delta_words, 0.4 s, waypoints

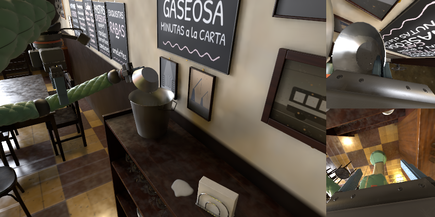R -278 234 531, 0 100 0, 53 0 -85, 110. L -118 384 1202, 87 -36 -34, -26 -92 31, 3. Camera 780, 0 47 88, 100 0 0

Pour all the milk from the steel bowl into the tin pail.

R right 0 tipaway 0 L right 0 tipaway 0 close 3
